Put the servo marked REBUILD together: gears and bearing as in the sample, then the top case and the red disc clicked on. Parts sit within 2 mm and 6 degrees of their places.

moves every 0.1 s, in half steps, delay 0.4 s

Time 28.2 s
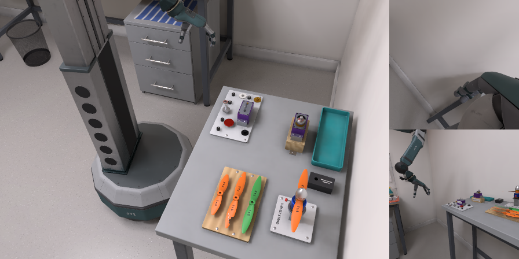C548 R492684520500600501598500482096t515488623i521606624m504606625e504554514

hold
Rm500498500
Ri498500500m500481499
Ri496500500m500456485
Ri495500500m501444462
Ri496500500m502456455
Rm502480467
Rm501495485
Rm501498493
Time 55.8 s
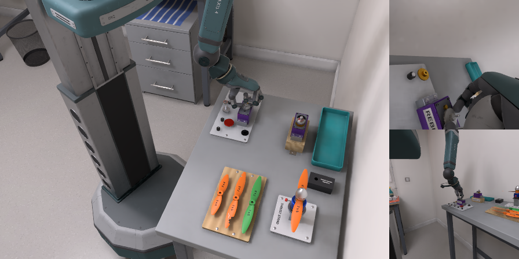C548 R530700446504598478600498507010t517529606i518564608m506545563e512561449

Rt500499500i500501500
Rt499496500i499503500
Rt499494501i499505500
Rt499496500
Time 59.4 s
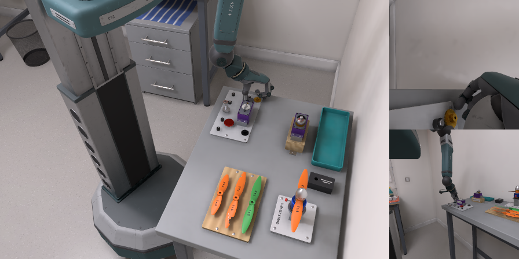C548 R542710465510596475595498531017t517524606i517570607m506543574e515571465

Rt500501500
Rt500498500i500499500
Rt500501499i500498499
Rt500504498i500496498m500500497
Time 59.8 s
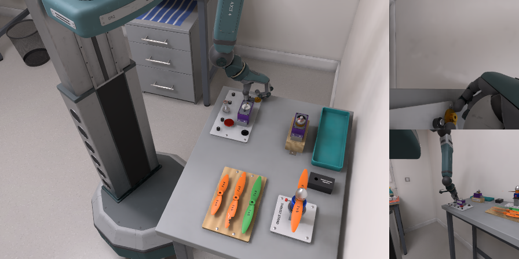C548 R542710464510596475595498531009t518529606i518564608m506543574e515571465

Rt500506498i501494498
R500498500m500500497
R501494499i501493497m500500497
R501488499m500500497
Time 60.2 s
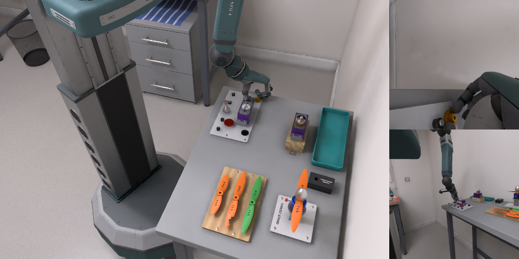C548 R542710465510596475595498531009t518528606i518562608m506543574e515571465

R500478500m500500497
R499466499
R493452493500502500500m500500497
R489440483500504500500
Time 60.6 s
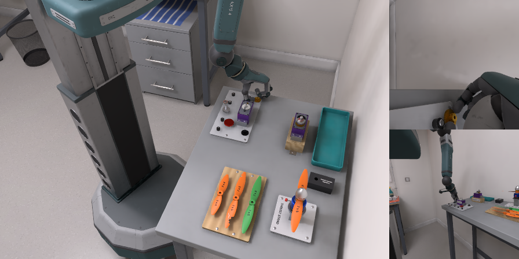C548 R542709464510596475595498531009t518529607i518563608m506543570e515570465

R478438461500510500500
R465446440500516500500m500501497
R457468429501520501500
R457488429501520501500
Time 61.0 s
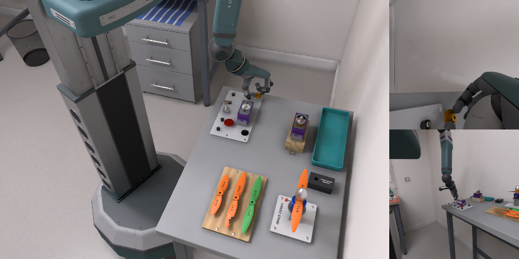C548 R542701464510596475595497530009t518529607i518563608m506543566e514560464

R466500439500518500500
R472504452500514500500
R480508467499508501500
R486508475499506501500
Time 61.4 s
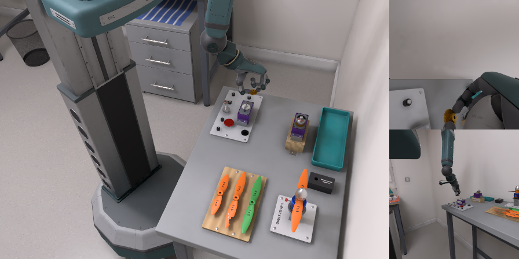C548 R536692454508596475598498520009t518529607i518563608m506544564e511553457

R492506485
hold
hold
hold
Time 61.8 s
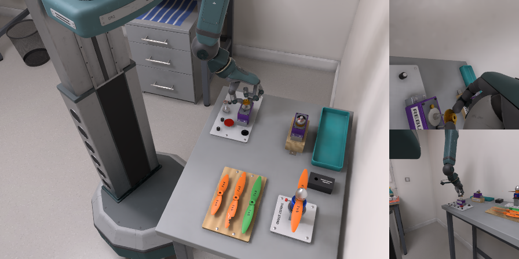C548 R529693444505596474599498510009t518529607i518563608m506544563e510554448

R500502500
R500504500
R501506501
R501506501
R500506500
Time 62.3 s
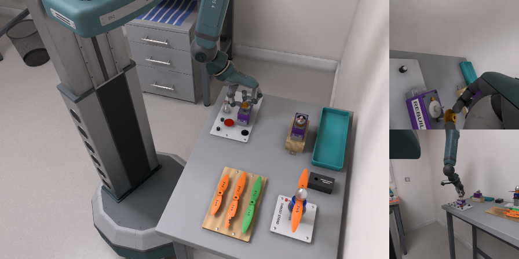C548 R529694442504596474600498509009t518529607i518563608m506544563e510555447

R500506500
hold
hold
hold
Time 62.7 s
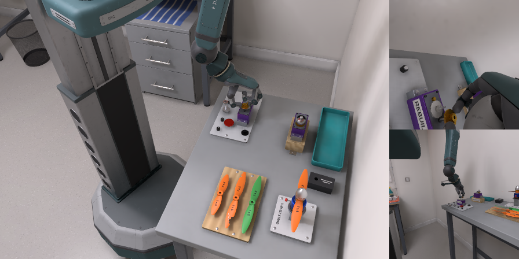C548 R529695442504596474600498509009t518529607i518563608m506544563e510556447

R500504500
R500508500
R499512499
R499512499
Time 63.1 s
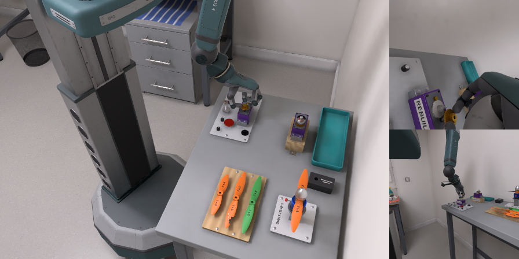C548 R529696442504596474600498509009t518529607i518563608m506544563e511557447

R500510500
R500510500
hold
hold
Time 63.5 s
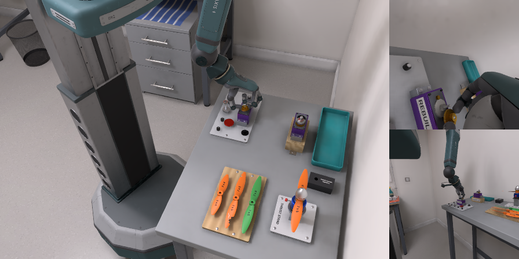C548 R529698442504596474600498509009t518529607i518563608m506544563e511559447

hold
Rt500502499i501496499
Rt499500500i500499500
Rt500498500i500502500
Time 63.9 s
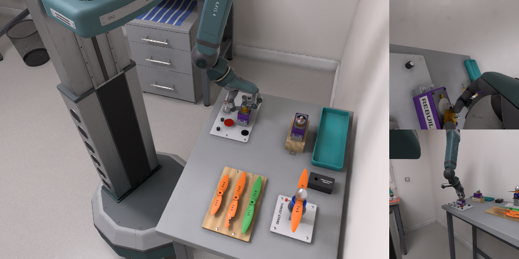C548 R529699442504596474600498509009t518529607i518563608m506544563e511560446

Rt499495501i499505499
Rt500495500
Rt500497500i500505500m500499505
Ri500502500m500500506
Rt500501499m500501507
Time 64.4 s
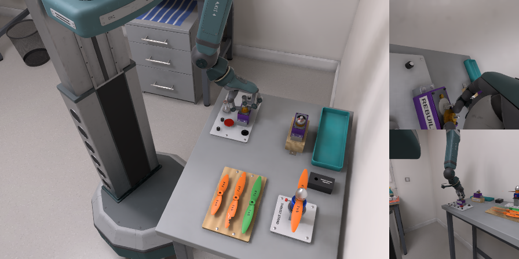C548 R529699442504596474600498509009t518529607i518563609m506544563e511560446

Rm500500506
Rm500499505
R500496497m500499504
R499486493500502500500
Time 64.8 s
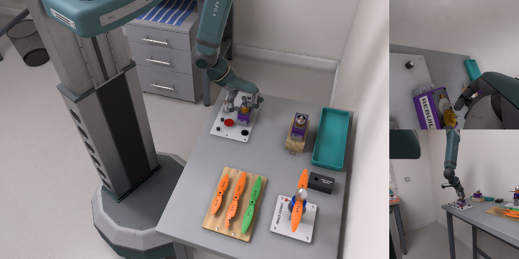C548 R529699442504596474600498509016t517525607i517568608m506544567e511560446

R498482483500504500500
R499490469499508499500
R498500453499510499500
R498508442497512500500
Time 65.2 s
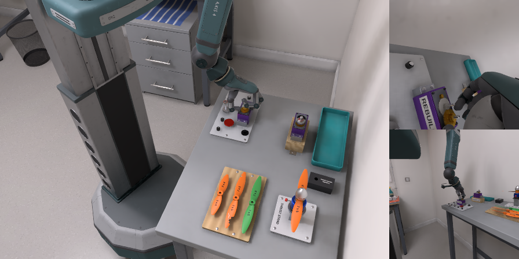C548 R529698442504596474600498509015t517525606i517568608m506543574e511559446

R498518445497512500500
R498530459497508500500
R497534476
R498534489
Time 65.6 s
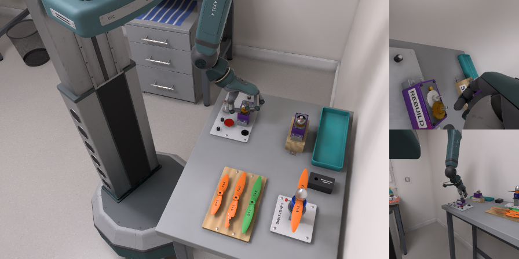C548 R529697435503596473600498503015t517526606i517568608m506543574e509559440

R499526496
R499514499500500500500
hold
hold
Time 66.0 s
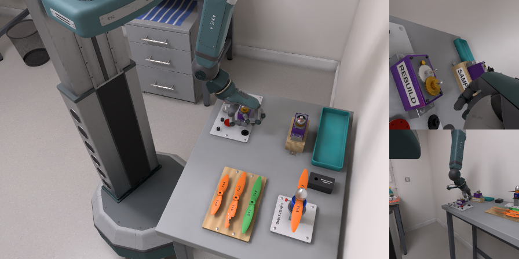C548 R528703428502596471600498498015t517526606i517568608m506543574e509565435

hold
R500508500
R500516503
R500518503
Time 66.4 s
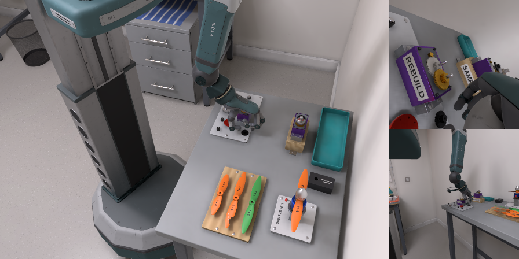C548 R528705427501596471600498498015t517526606i517568608m506543574e509567435

R500516500
R500514500
R500512500
hold
R500502500
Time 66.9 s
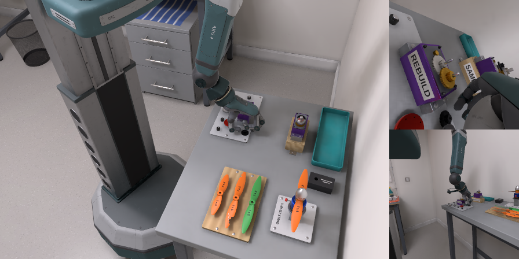C548 R528708428501596471600498498015t517526606i517568608m506543574e509570435

hold
hold
R500500500t500504501i500495500
hold
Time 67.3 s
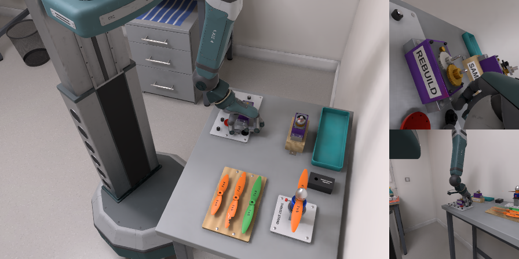C548 R528710428501596471600498498015t517526606i517568608m506543574e509572435

Ri500495500
R500500500t501503500i500500499
hold
Rt500498500i500498499
Rt500499499i501495498m500500499
Rt500501499i501493498m500500497
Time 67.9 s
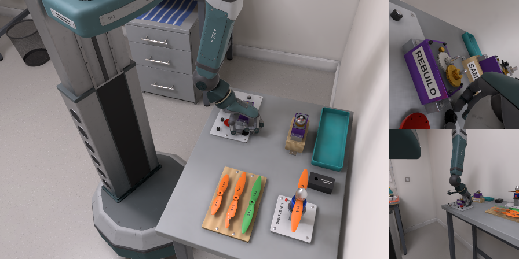C548 R528710428501596471600498498010t517529607i517566609m506543574e509572435

Rt500504498i501492497
Rt500503499m500500497
R496494501t500503499i501493497m500500497
R496484501m500500497
R497472500t501503499i501494498m500500497
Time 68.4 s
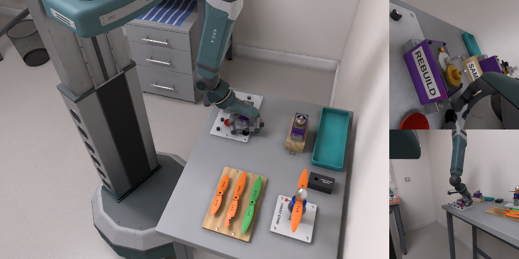C548 R528710427502596471600498498010t517530606i517565608m506543573e509572435

R499460501t501503499i501497500m500500497
R501442504i500499501m500500497
R502428511500496500500i500499501m500501498
R505442541500488500500t500502502i500497501m500500508
